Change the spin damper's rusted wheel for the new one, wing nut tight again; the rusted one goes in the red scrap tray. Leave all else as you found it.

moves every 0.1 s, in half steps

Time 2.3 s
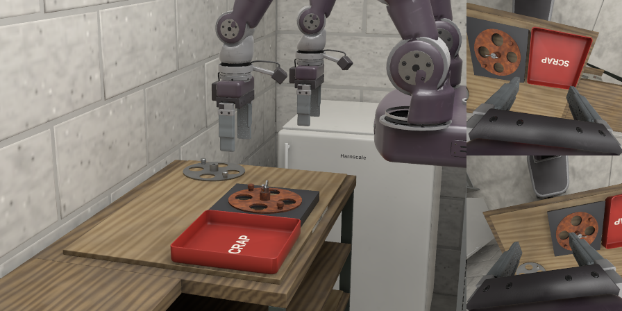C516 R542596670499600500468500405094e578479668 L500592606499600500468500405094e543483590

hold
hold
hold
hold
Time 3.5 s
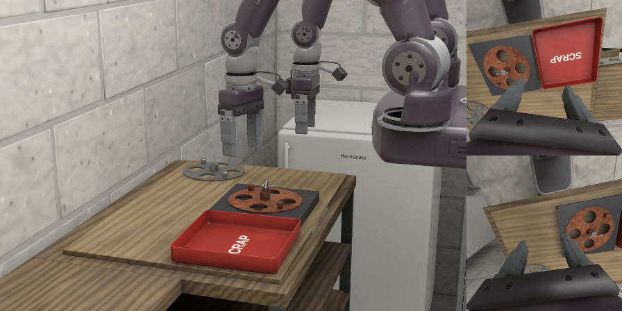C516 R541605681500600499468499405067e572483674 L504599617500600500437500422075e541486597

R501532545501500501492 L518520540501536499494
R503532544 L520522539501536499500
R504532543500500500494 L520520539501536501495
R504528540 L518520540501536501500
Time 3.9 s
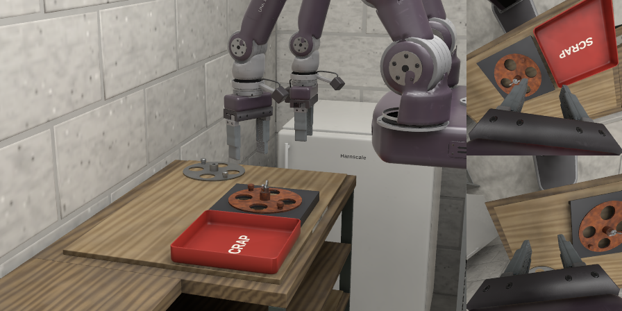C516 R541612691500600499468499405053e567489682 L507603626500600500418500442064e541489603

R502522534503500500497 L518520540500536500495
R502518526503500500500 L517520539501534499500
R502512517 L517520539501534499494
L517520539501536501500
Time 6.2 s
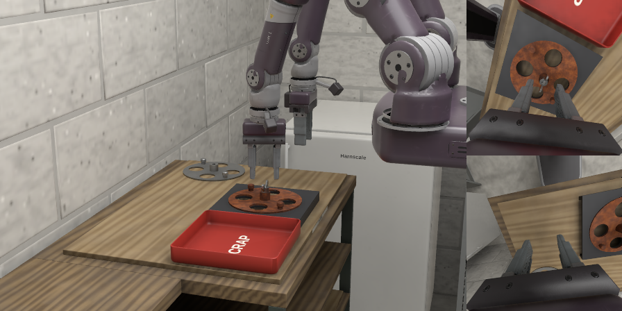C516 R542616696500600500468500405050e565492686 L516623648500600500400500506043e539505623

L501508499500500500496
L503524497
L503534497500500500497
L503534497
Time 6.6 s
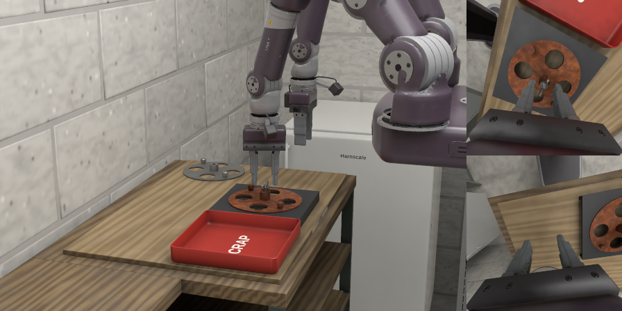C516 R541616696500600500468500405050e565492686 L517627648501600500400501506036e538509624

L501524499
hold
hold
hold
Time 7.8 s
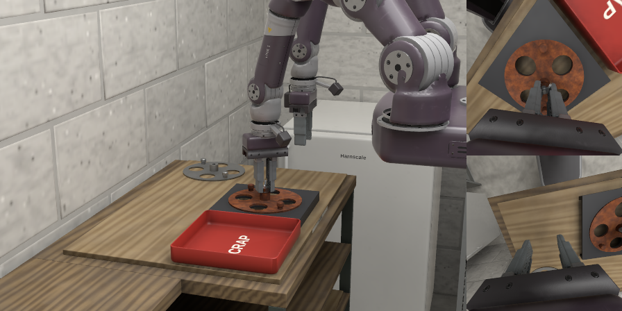C516 R541616696500600500468500405050e565492686 L517631648500600499407499464016e537511626

L501498499500412500535
L501498499500458500500
hold
hold
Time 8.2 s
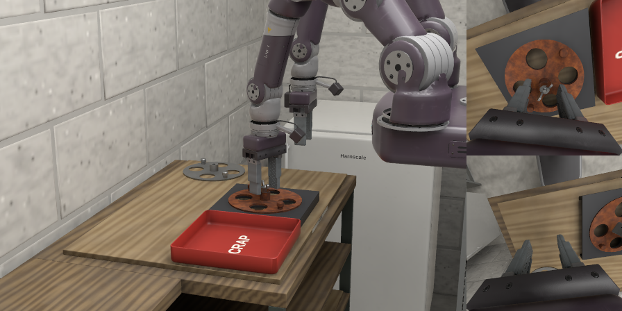C516 R542616696500600500468500405050e565492686 L517631648500600499428500431051e537511625

L507494502
L514484509
L521482505
L527488491
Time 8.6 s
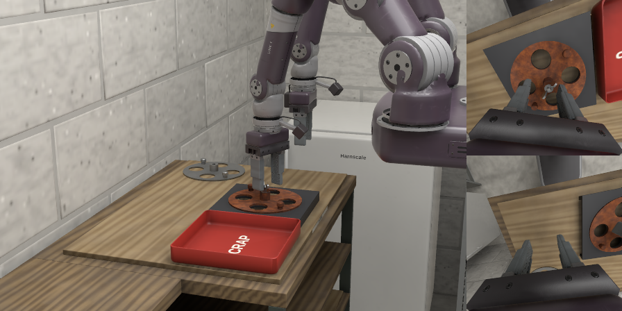C516 R541616696500600500468500405050e565492686 L519628650500600500428500431051e540509626

L533496486
L541498495
L538498511500498500500
L527498529
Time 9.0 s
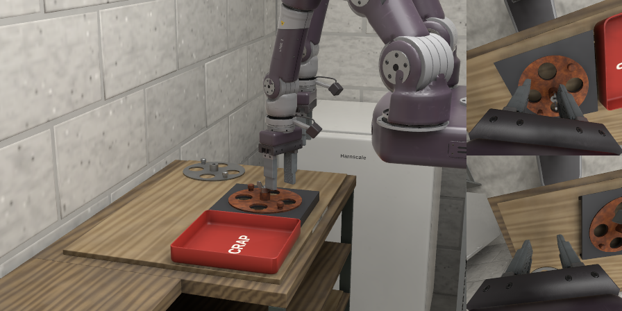C516 R541616696500600500468500405050e565492686 L526628649500600500428499430052e544507627

L504498545
L474498554
L453498543
R500500500 L448500518
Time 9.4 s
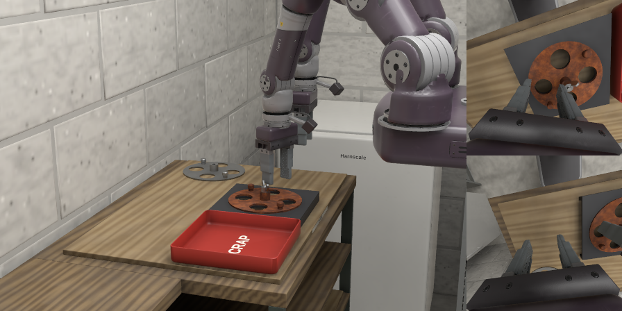C516 R542616696500600500468500405050e565492686 L523628659500600499429499430051e543511630

L460500486
L477496464
L501496450
L528496444
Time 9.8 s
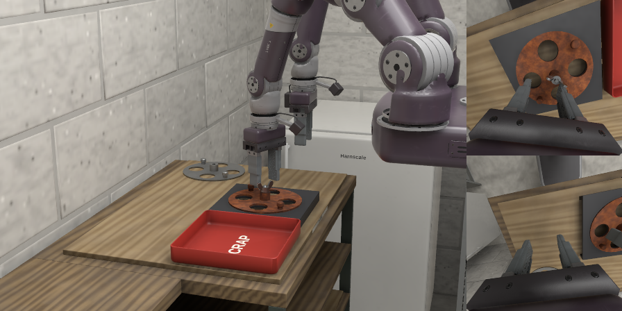C516 R542616696500600500468500405050e565492686 L517628654500600500428500430051e539510627

L548498455
L555498479
L544498509
L527500532
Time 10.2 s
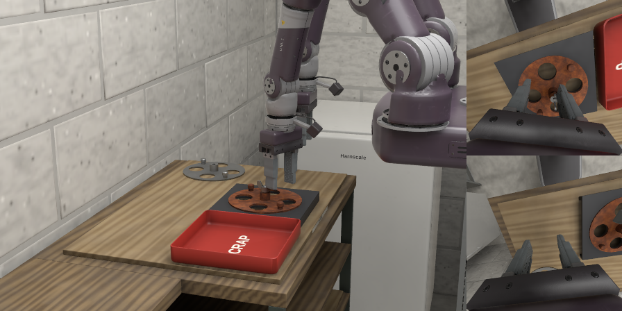C516 R542616696500600500468500405050e565492686 L527628649500600500428499430052e544507627

L501498548
L472498553
L454498542
L448498518
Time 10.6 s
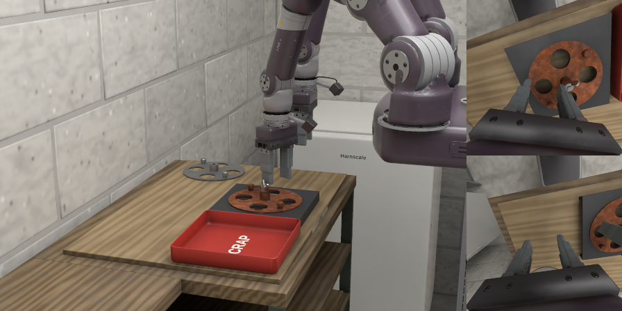C516 R542616696500600500468500405050e565493686 L523627659500600499428500430051e543511630

L460498486
L476498462
L501496450
L530498445
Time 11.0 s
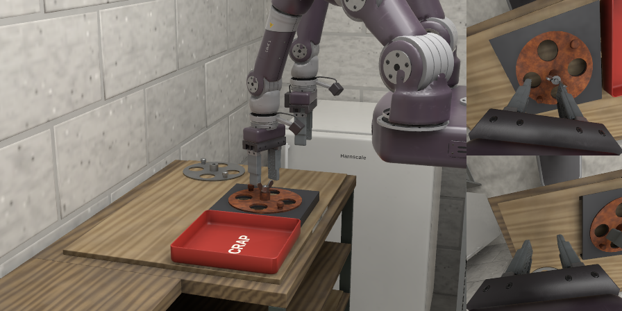C516 R542616696500600500468500405050e565492686 L517627654500600500428500430051e540510627

L548498455
L556498478
L544496509
L527498532
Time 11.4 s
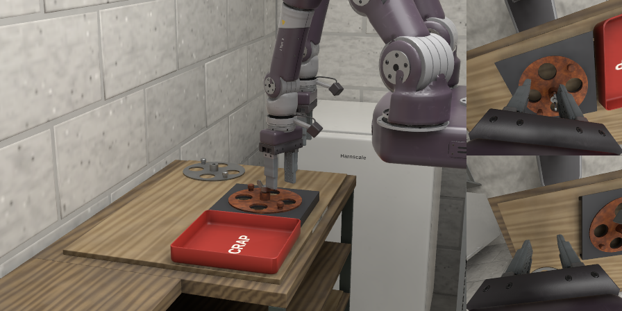C516 R542616696500600500468500405050e565492686 L527627649500600500428500430052e544507626

L501498548
L472498553
L453498541
L448498515
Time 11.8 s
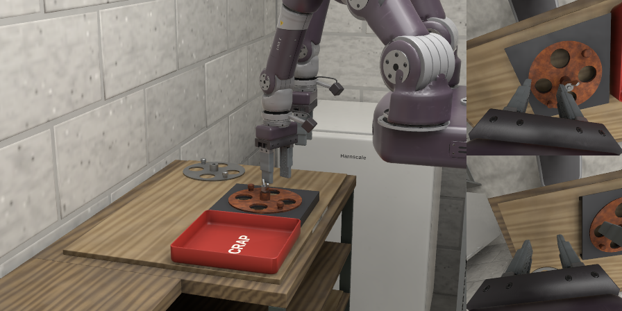C516 R542616696500600500468500405050e565492686 L523627659500600499429499430051e543510630

L460500486
L477498464
L501498450
L530498445
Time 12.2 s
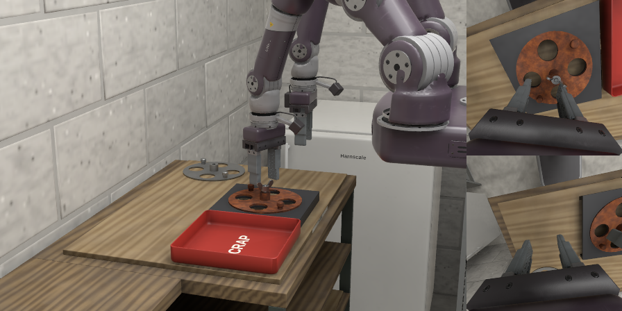C516 R542616696500600500468500405050e565492686 L517627654500600500428500430051e540510627

L548498455
L555498479
L544498509
L527498532
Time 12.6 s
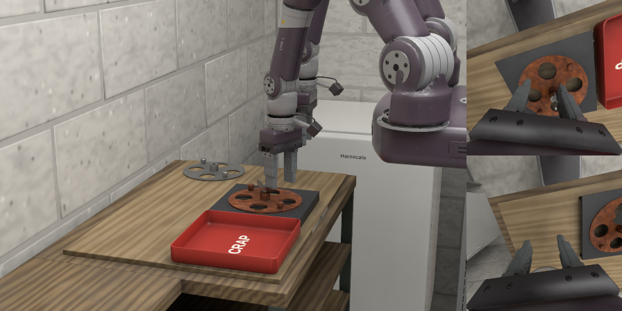C516 R542616695500600500468500405050e565492686 L526627649500600500428499430052e544507626

L502498547
L472498553
L454498542
L448498518
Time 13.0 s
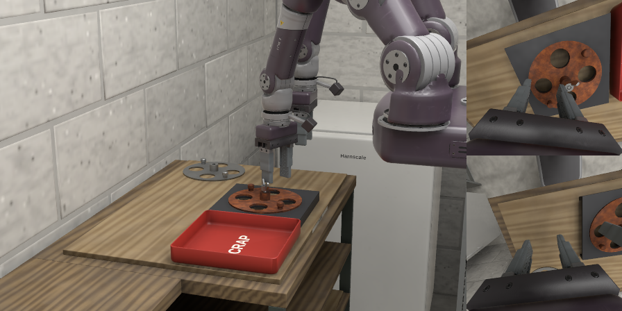C516 R542616696500600500468500405050e565492686 L523627659500600499428499430051e543510630

L460498486
L477498464
L501496450
L531498442
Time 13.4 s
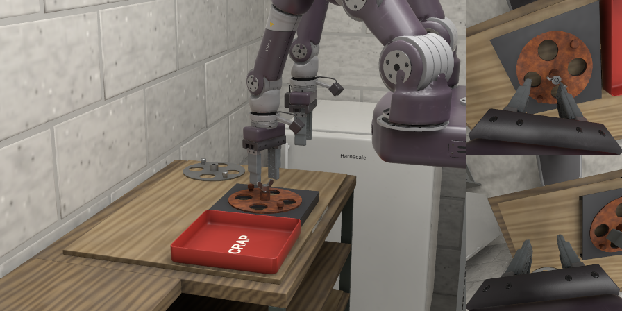C516 R542616696500600500468500405050e565492686 L517627654500600500428500430051e540510626

L543498452
L539496475
R501498499 L517498492
L484502501
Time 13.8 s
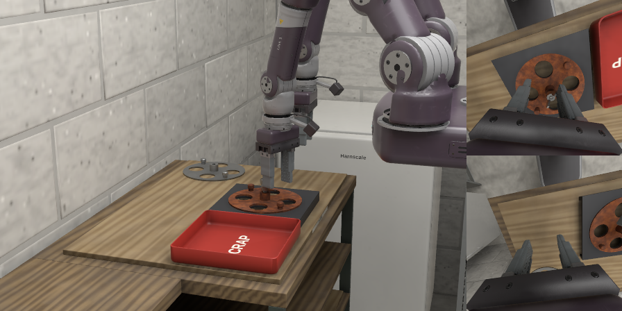C516 R542616696500600500468500405050e565492686 L524627647500600500428500430051e542506625

L465508503500500500492
L465512503
L477512499
L492506497
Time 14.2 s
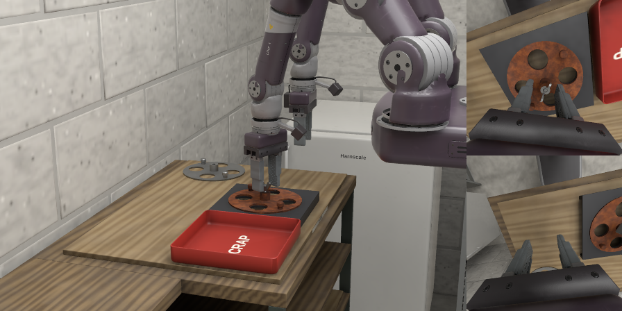C516 R541616696500600500468500405050e565492686 L517629648500600500428500430043e538510625

hold
L503498500
L501498499500500500460
L501498499500500500460
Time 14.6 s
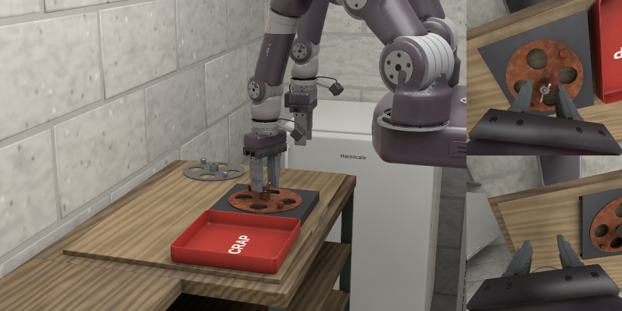C516 R542616696500600500468500405050e565492686 L517629648500600500428500430038e538510625

L501498499500500500462
hold
L501496499
L501492499
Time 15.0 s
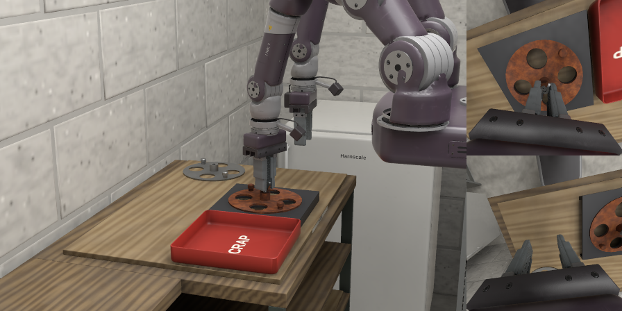C516 R541616696500600500468500405050e565492686 L517629648500600500428500430016e538510625

L501492499
hold
hold
R488500473 L502476496
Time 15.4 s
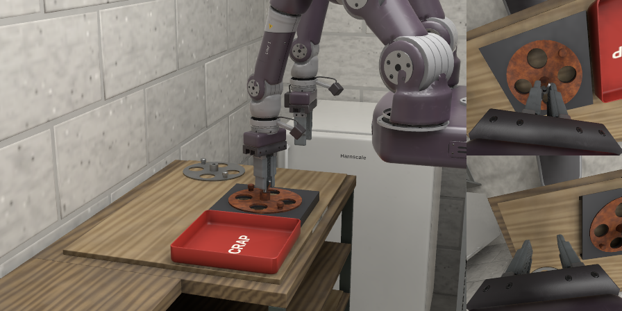C516 R541616695500600500468500405050e565492686 L517628648500600500428500430016e538510624

R472504447 L502456487
R462506424 L502454455
R453506408 L503466421
R449506400 L504480401
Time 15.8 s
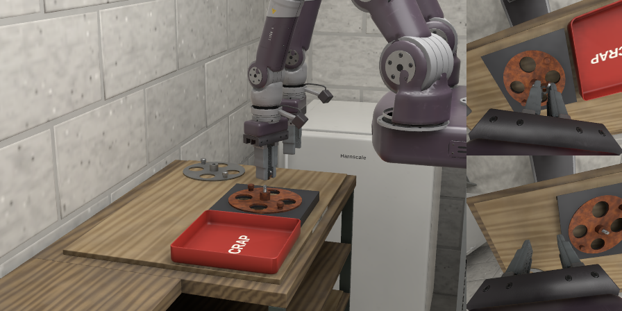C516 R532618678500600500468501405050e559495676 L517620637500600500428500430016e540501617

R449508400 L504492393
R447508402 L506496391
R447510402 L504496393
R451520406e487514466 L504498393e477486440
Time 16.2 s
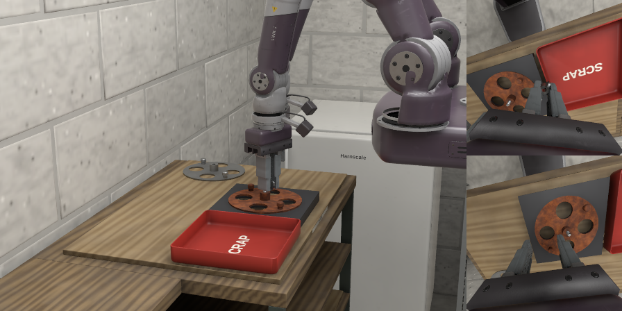C516 R521620657500600500468501405050e553499662 L517619614500600500428500430016e537496604

R457530415e472542447 L504498393
R470542444e468546462 L504498393
R487548474 L504498393499500499500
R497532494 L506496394
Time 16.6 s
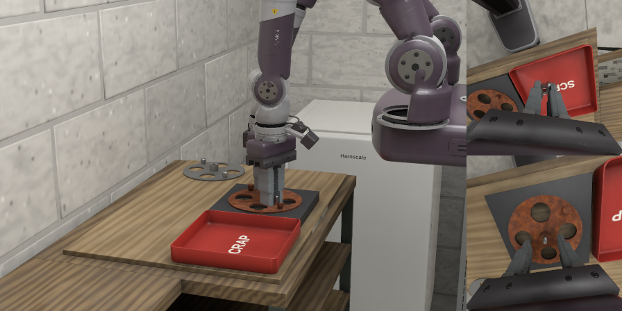C516 R516629647501600500468500405050e548509654 L517619590500600500428501430016e532494589

L506496394e502498417
L506496394499500501500
L504496393
L501494392
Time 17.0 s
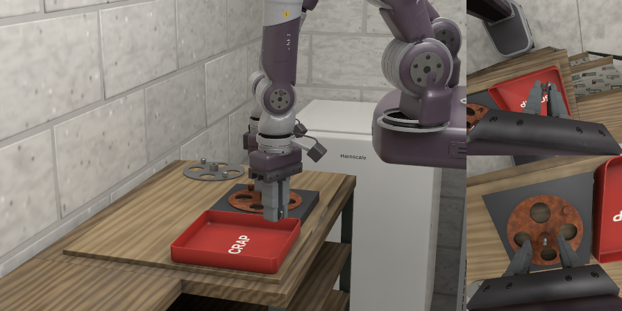C516 R516630647500600500468500405050e548510654 L518618567500600500428500430016e532493571

L501496398
L502496417
L502496438
L504498466
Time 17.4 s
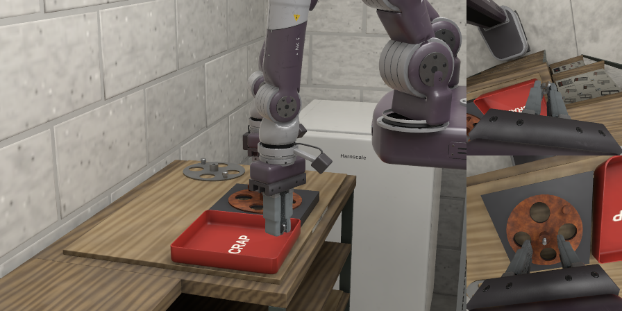C516 R515630647500600500468500405050e547510654 L518618551500600500428500430016e535493558

L503498489
hold
hold
hold
hold
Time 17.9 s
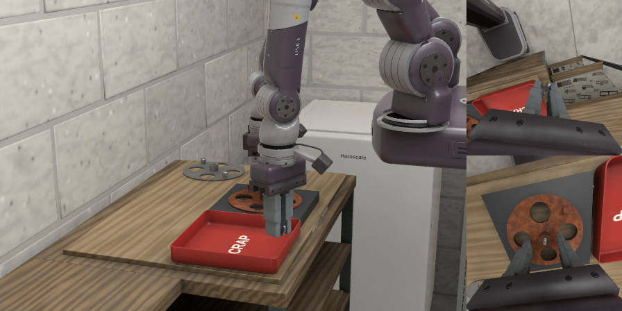C516 R515630647500600500468500405050e547510654 L518618551500600499428500430016e535493557

hold
R504498502 L503498503
hold
hold
hold
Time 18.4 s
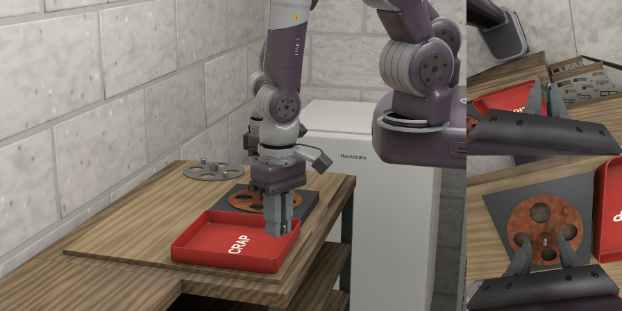C516 R516630647500600500468500405050e548510654 L518618551500600499428500430016e535493557

R503512500500500500497
R501526499500500500494
R501530499
R501526499
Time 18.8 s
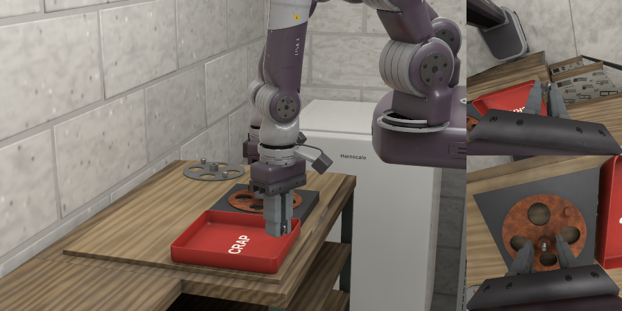C516 R516635647500600500468500405044e546514653 L518618551500600500428500430016e535493557

R503516500
R504504502
hold
R501498501500500500460
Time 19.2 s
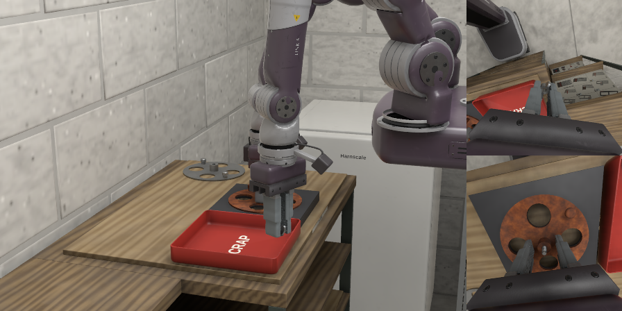C516 R516636647500600500468500405044e545515653 L518618551500600500428500430016e535493557

R501498501500500500460
R501498501500500500468
hold
R503494500
R503474500
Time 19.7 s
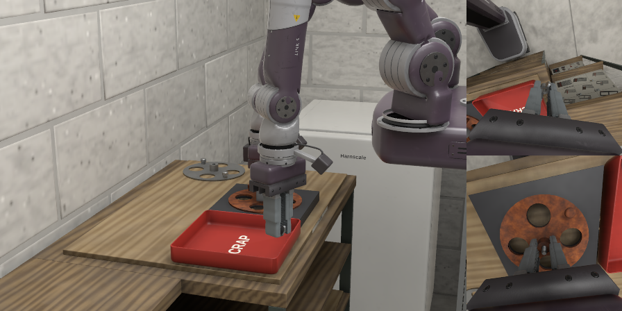C516 R516636647500600500468500405024e545515653 L518618551500600500428500430016e535493557

R501452501
R501436499
R502432493
R493448466
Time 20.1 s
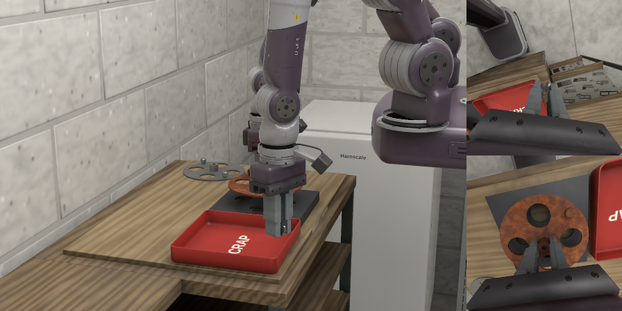C516 R516625646500600500468500405024e550506653 L518618551500600500428500430016e535493557

R481468436
R475486414
R471496401
R471500398
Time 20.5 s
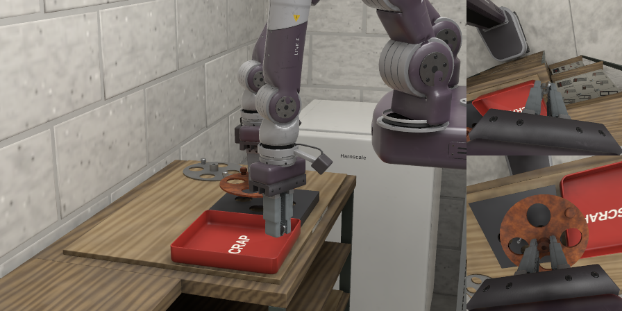C516 R510622629501600500468501405024e550508643 L518618551500600499428500430016e535493557

R471500398
R473498400
R473500400
R471508401
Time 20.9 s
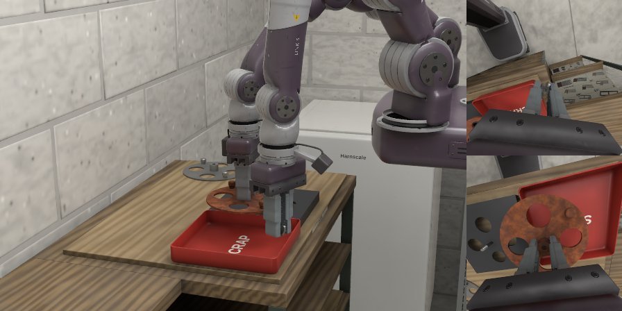C516 R504623607501600500468501405024e549518632 L518618551500600499428500430016e535493557

R475518408
R484532439
R494538473
R500524494
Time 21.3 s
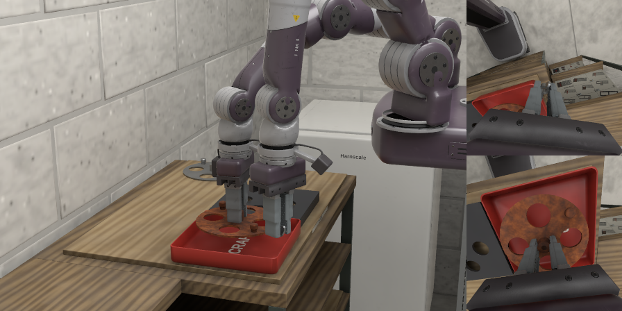C516 R500630593501600500468500405024e548531624 L518618550500600500428500430016e535493557

R501506501500500503500
R501496501
hold
R503498500
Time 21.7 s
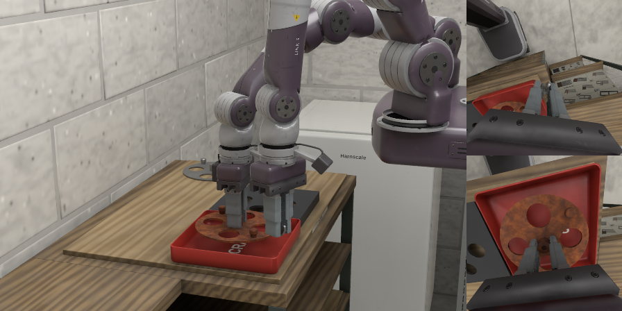C516 R500631593500600500468500405024e548532624 L518618551500600500428500430016e535493557

R501516501
R501534501
R503542503
R503538500
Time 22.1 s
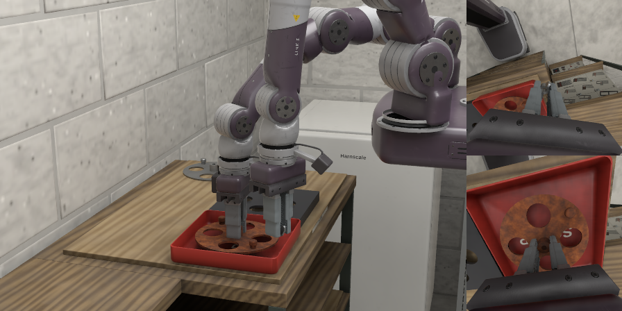C516 R500638593500600500468500405024e547538624 L518618551500600500428500430016e535493557

R503520500
R504502502
hold
hold
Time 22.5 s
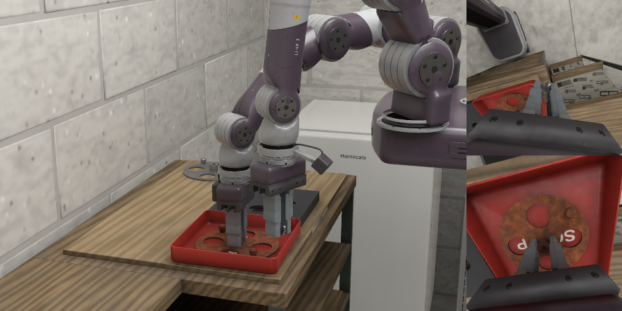C516 R500641593500600500468500405024e546541623 L518618551500600500428500430016e535493557

R501498501500500500526
hold
hold
hold
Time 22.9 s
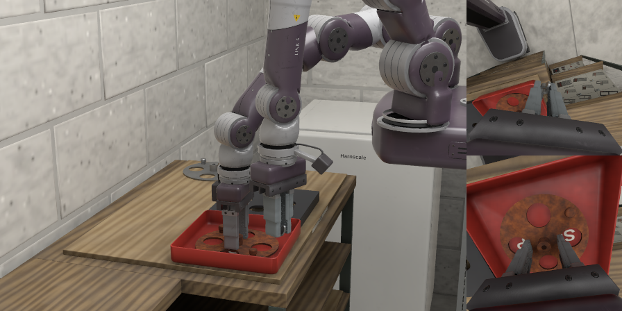C516 R500641593500600500468500405050e546541623 L518618551500600500428500430016e535493557

R504494502
R504470502
R502444509
R500434538
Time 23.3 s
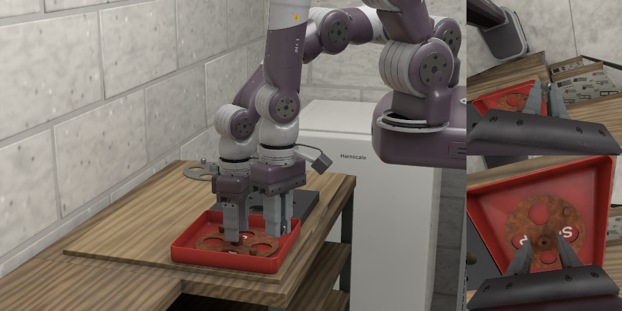C516 R500636593500600500468500405050e547536624 L518618551500600500428500430016e535493557

R496438569500500500500
R492462595500500503500 L503498503
R490486610
R490498613501500501500
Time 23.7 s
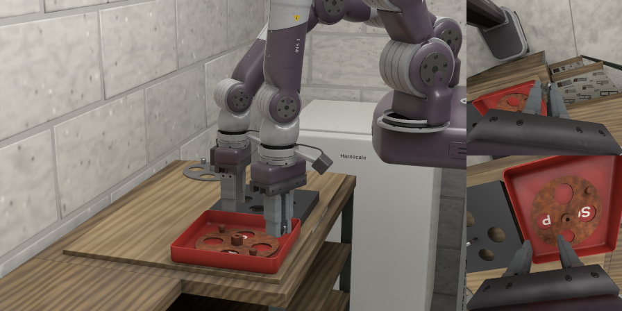C516 R498627612498600500468499405050e546523635 L518618551500600500428500430016e535493557

R490498613
R488498614503500503500
R488498614
R488498614503498503500
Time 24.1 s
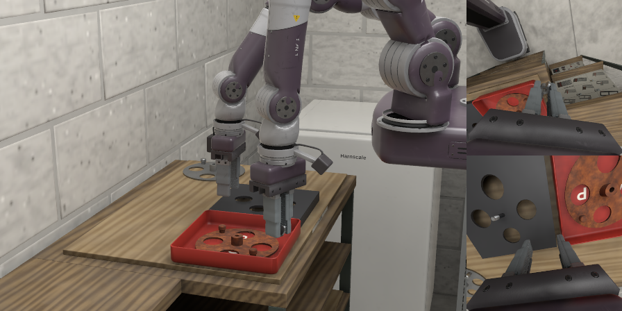C516 R494627636497600500468499405050e543518648 L518618551500600500428500430016e535493557

R490500613
R490500613
R487498613503500503500
R486498614
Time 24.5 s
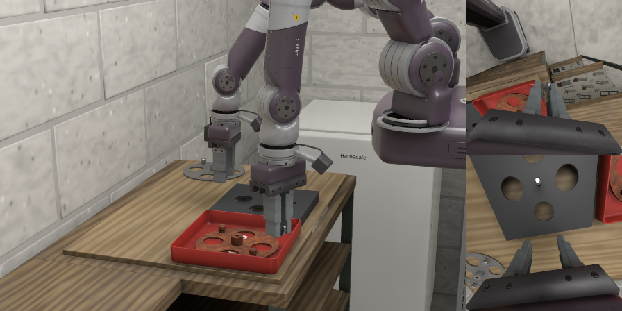C516 R492627660495600501469499405050e541518662 L518618551500600500428500430016e535493557

R487498613501500504500
R488498614
R488500614503500503500
R486500614503500503500
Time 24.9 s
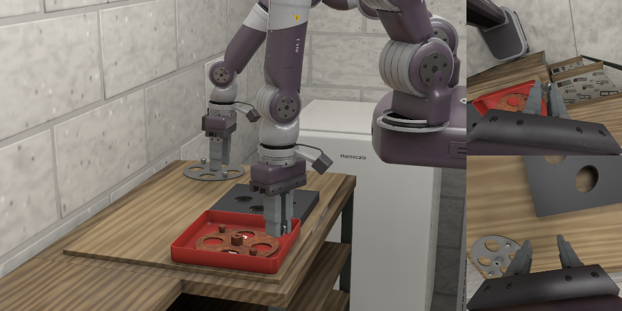C516 R489627684493600501469499405050e541520677 L518618551500600500428500430016e535493557

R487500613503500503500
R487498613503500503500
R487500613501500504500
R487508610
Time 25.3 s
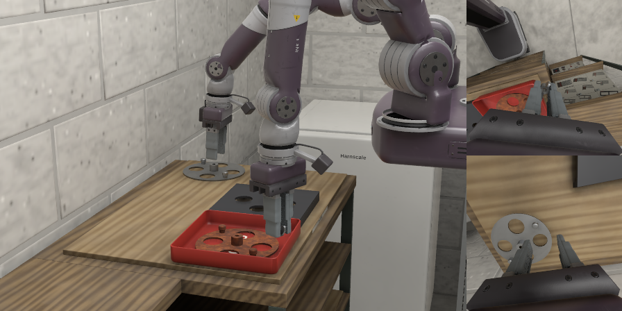C516 R485627709491600502469499405050e542525690 L518618551500600500428500430016e535493557

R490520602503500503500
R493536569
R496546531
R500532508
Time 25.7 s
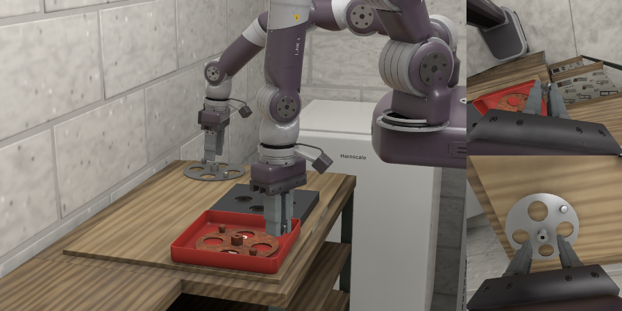C516 R484635724491600502469499405050e541537699 L518618551500600499428499430016e535493557

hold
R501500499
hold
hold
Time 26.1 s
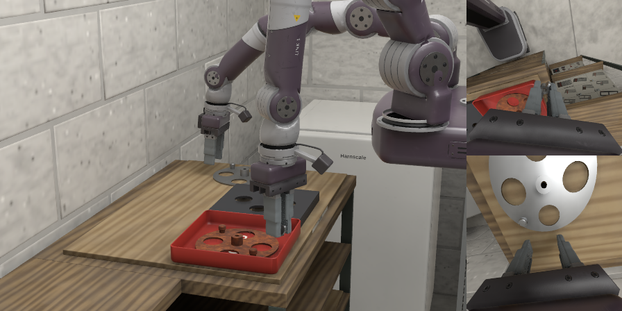C516 R483636724490599503469500405050e541538699 L518618551500600499428500430016e535493557

R501498501
R512498495
R532498484499498496500
R553498472497498494500
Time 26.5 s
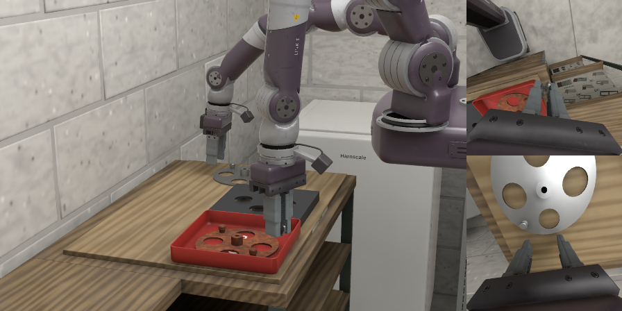C516 R486636722491600503469500405050e542536698 L518618551500600499428500430016e535493557

R572500460498498491500e506446492 Le500500503
R580502456496498490500
R575506460496498490500
R555518471496498490494
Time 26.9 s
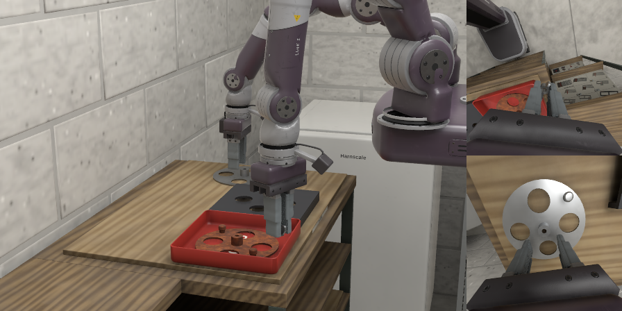C516 R501637714497600501471500404050e544525696 L518618551500600499428500430016e535493557

R526530487
R510532496
hold
hold
